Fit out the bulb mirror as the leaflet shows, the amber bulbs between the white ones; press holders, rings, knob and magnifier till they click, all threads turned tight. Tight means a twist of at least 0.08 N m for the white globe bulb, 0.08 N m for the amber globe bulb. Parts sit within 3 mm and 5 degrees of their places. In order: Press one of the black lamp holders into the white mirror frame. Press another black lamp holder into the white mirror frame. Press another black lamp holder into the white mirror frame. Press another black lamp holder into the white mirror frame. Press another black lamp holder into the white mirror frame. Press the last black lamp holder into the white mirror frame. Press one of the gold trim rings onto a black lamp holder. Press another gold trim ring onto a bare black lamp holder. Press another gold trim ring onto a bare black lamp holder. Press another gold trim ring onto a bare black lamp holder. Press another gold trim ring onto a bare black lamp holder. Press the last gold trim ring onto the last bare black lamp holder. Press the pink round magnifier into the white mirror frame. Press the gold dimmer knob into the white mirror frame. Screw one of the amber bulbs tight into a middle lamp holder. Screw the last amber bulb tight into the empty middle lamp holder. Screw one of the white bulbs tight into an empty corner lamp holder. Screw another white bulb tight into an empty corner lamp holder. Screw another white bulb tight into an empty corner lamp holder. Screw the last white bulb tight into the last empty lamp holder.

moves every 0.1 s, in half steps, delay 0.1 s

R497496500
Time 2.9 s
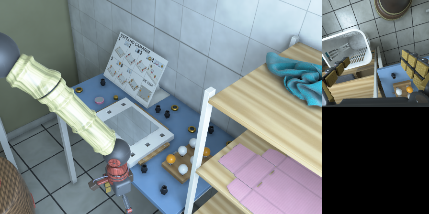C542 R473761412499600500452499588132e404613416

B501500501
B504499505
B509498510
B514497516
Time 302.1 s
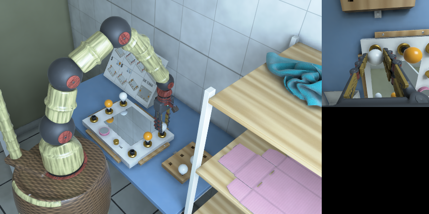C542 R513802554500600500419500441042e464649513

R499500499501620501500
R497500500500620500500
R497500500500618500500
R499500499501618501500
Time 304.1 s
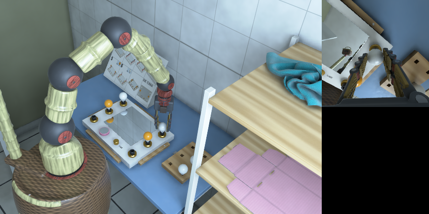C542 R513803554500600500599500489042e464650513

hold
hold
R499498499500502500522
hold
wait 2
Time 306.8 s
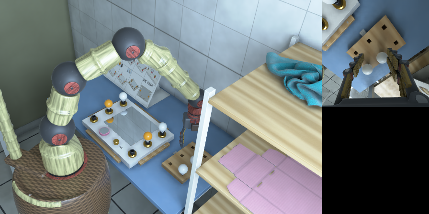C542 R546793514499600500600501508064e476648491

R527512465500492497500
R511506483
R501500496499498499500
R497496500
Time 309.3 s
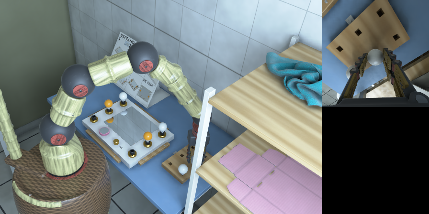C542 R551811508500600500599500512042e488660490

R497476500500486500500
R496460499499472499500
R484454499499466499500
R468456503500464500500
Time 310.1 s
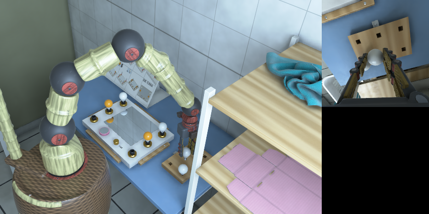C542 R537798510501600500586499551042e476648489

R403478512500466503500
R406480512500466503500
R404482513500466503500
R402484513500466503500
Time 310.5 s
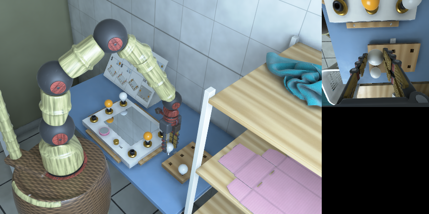C542 R515794514501600500568500573042e459639490

R402486513501466501500
R402488513501466501500
R402492513500466503500
R403494514499466501500
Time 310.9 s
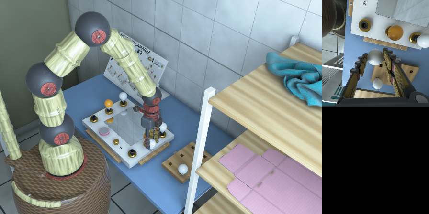C542 R496792516501600500550500587042e449634489

R410500513500466503500
R421504509501464501500
R445512507501464501500
R472518504501468501500
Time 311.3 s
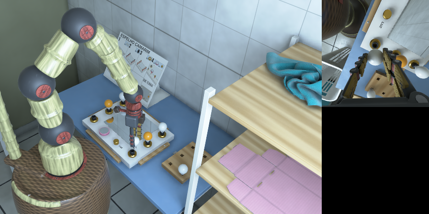C542 R478793519501600500525500597042e439632489

R490514502500480503500
hold
R500496497
hold
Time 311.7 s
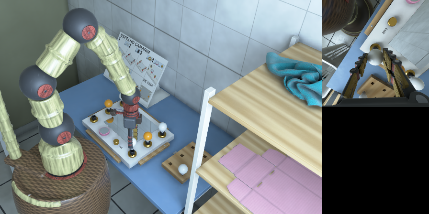C542 R476795520500600500513500599042e440633491

hold
hold
R500498500
R501500499
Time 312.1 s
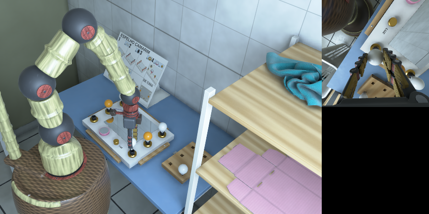C542 R476795520500600500513500599042e439633490

hold
hold
hold
R500500500
R500504500
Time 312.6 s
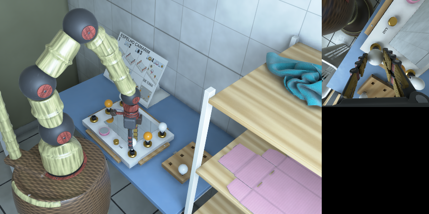C542 R476796519500600500513500599042e440633491

R500508500
R501508499
R500508497
R497508497
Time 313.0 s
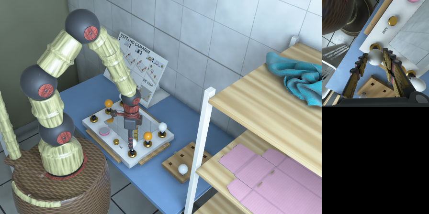C542 R477797520500600500513500599042e441634492

R499508499
R500506500
R500506500
R499504499
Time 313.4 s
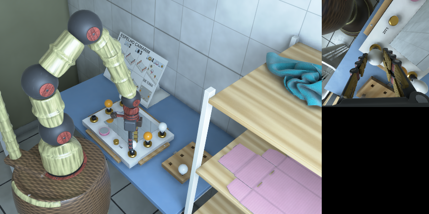C542 R477800520500600500513500599042e443635493

R500502497
hold
hold
R499500499500548500500
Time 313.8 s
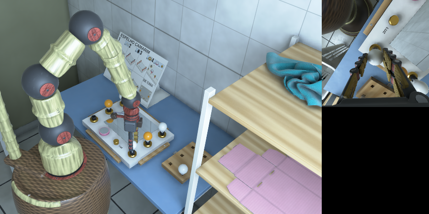C542 R477800520500600500513500599042e444636493

R499502499500596500500
R497502497501614501500
R497502497503614500500
R499502499500614500500
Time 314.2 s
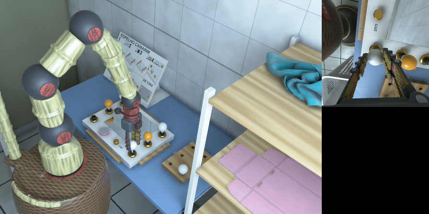C542 R477801520500600500563500577042e444636494

R499502499500614500500
R499502499501616501500
R499502499501616501500
R497502497501616501500
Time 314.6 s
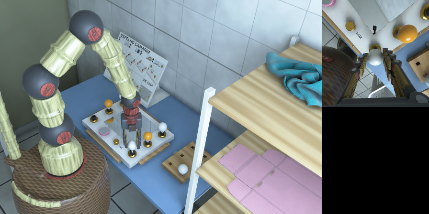C542 R477801520500600500600500503042e444636494

R497502497500608500500
R497500497500568500500
hold
hold
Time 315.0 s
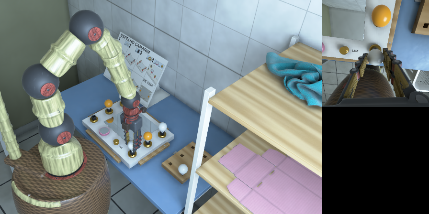C542 R477801520500600500578499437042e444636494

hold
R500500497500502500512
hold
hold
hold
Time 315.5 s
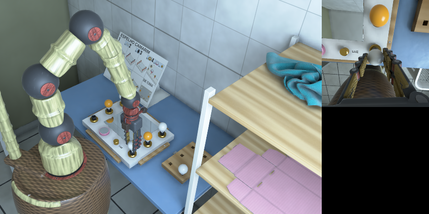C542 R477801520500600500577500436042e444636494

hold
hold
hold
hold
R499498499
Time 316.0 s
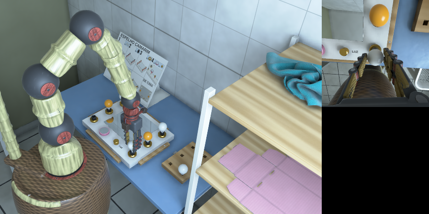C542 R477801520500600500576500436050e444636494

hold
R497498497500472500500
R499498499500426500500
R499496499500392500500
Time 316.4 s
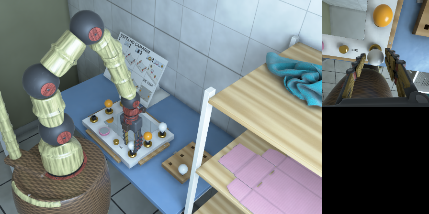C542 R477801520500600500586500448054e444636494

R500496497500382500500
R500496497500380500500
R499496499499380499500
R499496499499380499500
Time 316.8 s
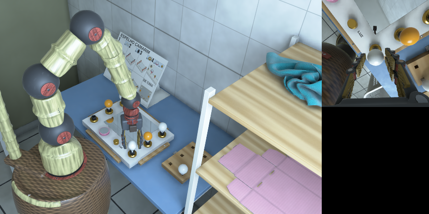C542 R477801520500600500594500533054e444636494

R499498499500382500500
R500498497500382500500
R500496497500380500500
R499496499499380499500
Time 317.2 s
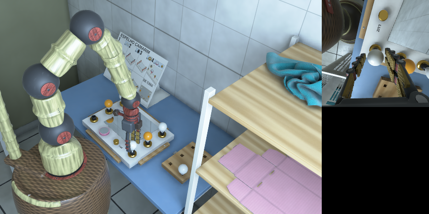C542 R477801520500600500523500597054e444636494

R499496499499380499500
R499496499500380500500
R499498499500382500500
R500498497499382499500
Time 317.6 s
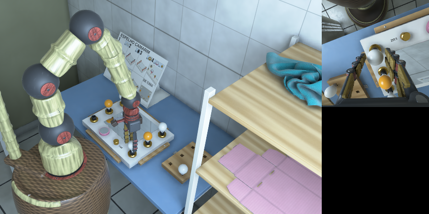C542 R477801520500600500447500585054e444636494

R500498497499380499500
R500496500500380500500
R499498499500380500500
R499498499499380499500
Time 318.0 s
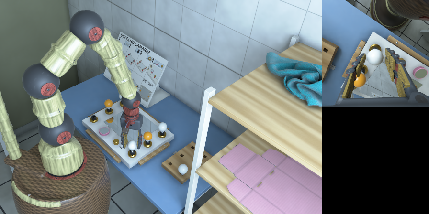C542 R477801520499600500401499512054e444636494

R499498499499380499500
R499496499500382500500
R500496497500382500500
R500498497501380499500
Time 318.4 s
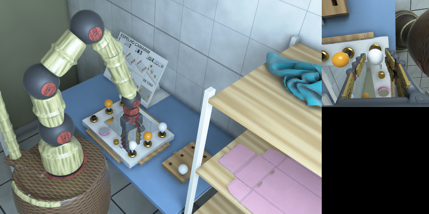C542 R477801520499600500429499430054e444636494

R499498499501380499500
R499498499499382499500
R499496499499380499500
R499496499500408500500
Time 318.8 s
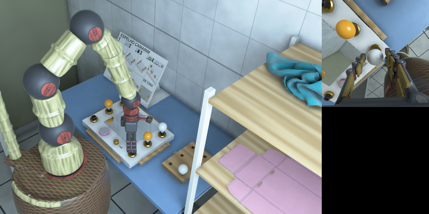C542 R477801520500600500511500401054e444636494

R499496499500456500500
hold
R499498499
hold
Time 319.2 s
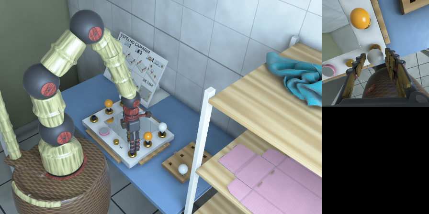C542 R477801520500600500541500409054e444635494

R500498497500500500485
hold
hold
hold
hold
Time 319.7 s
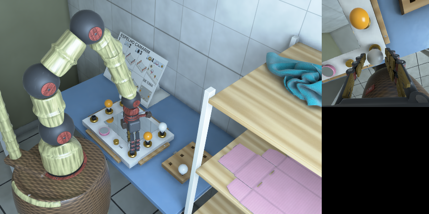C542 R477801520500600500541500409054e444636494

hold
hold
hold
R499498499500526500500
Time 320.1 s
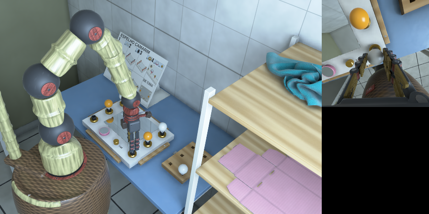C542 R477801520500600500541500409042e444636494

R499500499501574501500
R499500499503608500500
R499500499501618499500
R499500499500618500500
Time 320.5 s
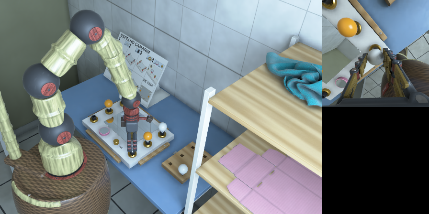C542 R477801520500600500495500400042e444636494

R499500499501620501500
R499500499503620500500
R499500499503620500500
R499500499501620501500
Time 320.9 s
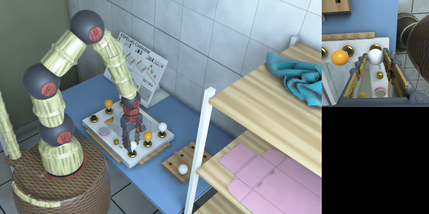C542 R477801520500600500419500441042e444636494

R499500499501620501500
R499500499500620500500e499504501
R499500499500620500500
R499500499501618501500
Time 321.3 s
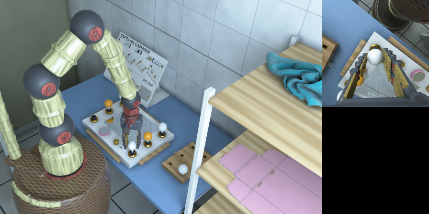C542 R477801520500600500404500527042e444636494

R499500499503618500500
R499500499501620501500
R499500499501620501500
R499500499501620501500
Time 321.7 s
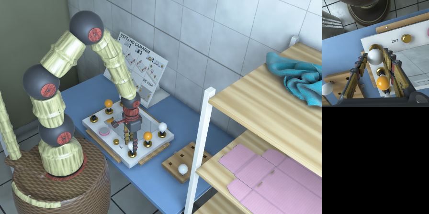C542 R477801520500600500460500592042e444636494

R499500499500620500500
R499500499500618500500
R499500499503618500500
R499500499503620500500
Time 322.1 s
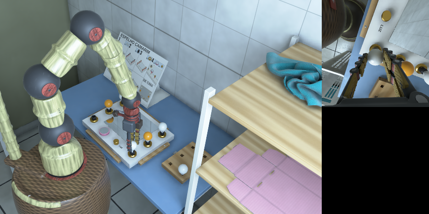C542 R477801520500600499546501589042e444636494

R499500499501620499500
R499500499500618500500
R499500499501618501500
R499500499503620500500
